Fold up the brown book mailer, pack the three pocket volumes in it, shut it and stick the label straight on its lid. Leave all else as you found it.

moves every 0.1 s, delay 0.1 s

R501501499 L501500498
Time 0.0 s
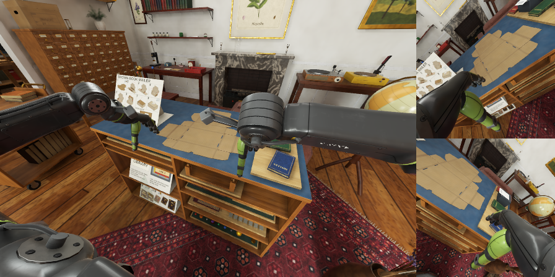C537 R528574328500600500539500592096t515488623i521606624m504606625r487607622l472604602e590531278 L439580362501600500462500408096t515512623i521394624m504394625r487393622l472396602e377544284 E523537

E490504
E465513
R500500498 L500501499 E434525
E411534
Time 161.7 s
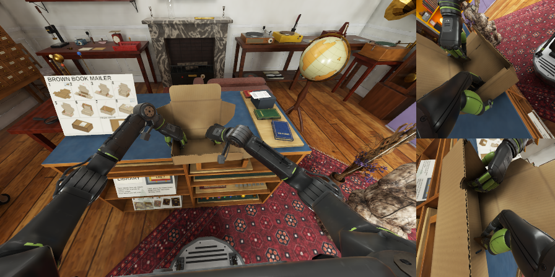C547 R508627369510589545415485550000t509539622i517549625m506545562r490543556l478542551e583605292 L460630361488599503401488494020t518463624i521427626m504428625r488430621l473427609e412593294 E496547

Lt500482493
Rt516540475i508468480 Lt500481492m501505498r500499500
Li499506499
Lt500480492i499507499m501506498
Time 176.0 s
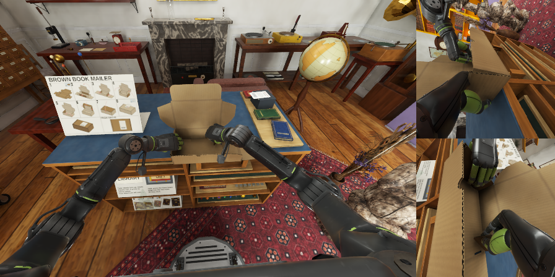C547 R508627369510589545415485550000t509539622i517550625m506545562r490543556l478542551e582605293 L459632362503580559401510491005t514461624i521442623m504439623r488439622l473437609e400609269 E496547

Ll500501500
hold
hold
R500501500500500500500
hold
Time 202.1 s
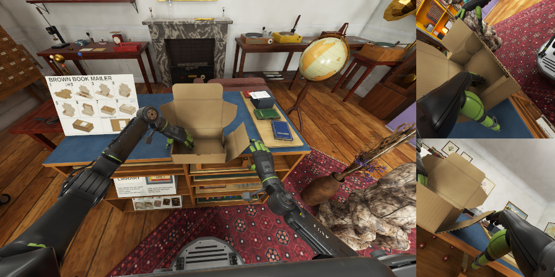C547 R542621344488564576490423564096t515488623i521606624m504606625r487607621l472604602e604613239 L464632362494599509400494500096t515512623i521394624m504394625r487393621l472396602e414596294 E496547

R471485500490496498500 Lm500500501
R468488500491496498500
R467490500491497498500
R469491503491499498500
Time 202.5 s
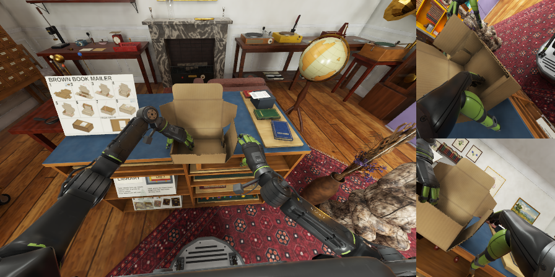C547 R530614343486574566485433573096t515488623i521606624m504606626r487607621l472604602e601614254 L464632362494599509400494500096t515512623i521394624m504394625r487393621l472396602e414596294 E496547

R473490507490502498500
R476494511492503498500e468508537
R477502514496503499500e469508527
R478509515496503499500e470507520
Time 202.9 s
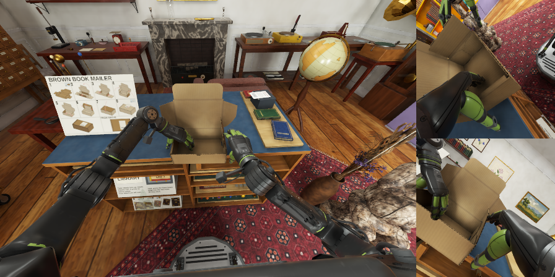C547 R519611346490582556486443581096t515488623i521606624m504606626r487607621l472604602e588619268 L464632362494599509400494500096t515512623i521394624m504393625r487393621l472396602e414596294 E496547

R479511514494502499500e471505520
R480511513490501498500e474500524
R482512510485499497500 Lm501500502
R485510508482497497500i502499500
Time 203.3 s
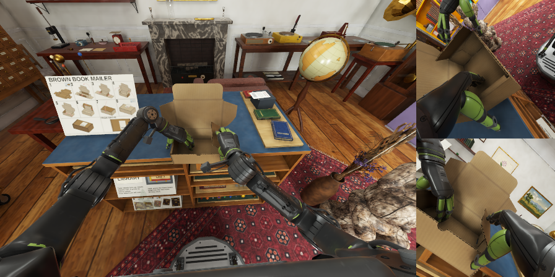C547 R511615351493588547487452587096t515488623i520607624m504606626r487607621l472604602e577620277 L464632362494599509400494500096t515512623i521394624m504393625r487393621l472396602e414596294 E496547

R489510506481496497500
R490510504481496496500i502498500
R490510502481496496500i500499501
R493508499483493496500i499501500
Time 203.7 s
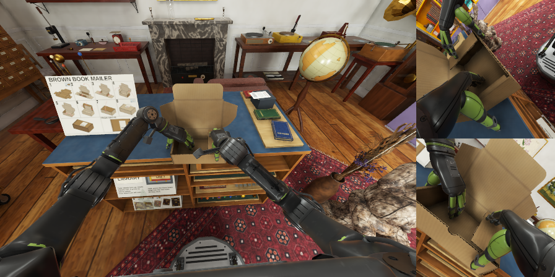C547 R506619353496598521481479596096t515488623i522605624m504608625r487607621l472604602e569616287 L464632362494599509400494500096t515512623i521394624m504393625r487393621l472396602e414596294 E496547

R500506496486490496500
R507503493489487497500m501498500 Lm500501502
R512501490491484497500 Lm500502502
R514501489494483497500r500497501
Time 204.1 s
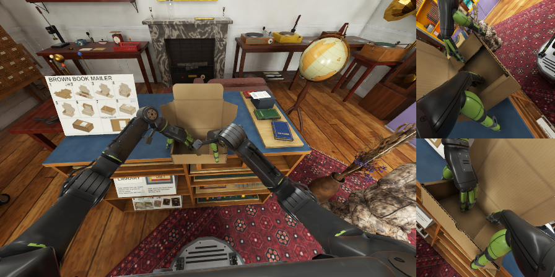C547 R507621350500600502465498594096t515488623i521606624m504607625r488610620l472604602e571612290 L464632362494599509400494500096t515512623i521394624m504393625r487393621l472396602e414596294 E496547

R514502492496482498500r500496502
R512504495497482498500m499499500
R512505497498482498500r500495502
R511506499499482499500r499494502
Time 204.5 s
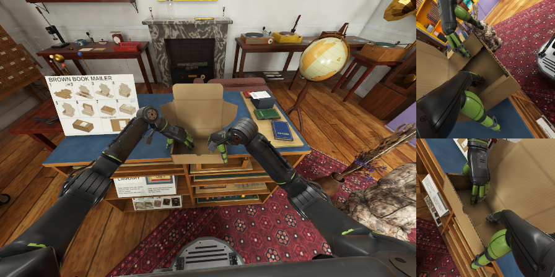C547 R512621346504600497441505581096t515488623i521606624m504606625r488610621l472604602e578610290 L464632362494599509400494500096t515512623i521394624m504393625r487393621l472396602e414596294 E496547

R511507500500481499500 Lm500502501
R510507502503482499500r500494502
R508508505508484499500
R507509507511485499500r501494501 Lm500502502
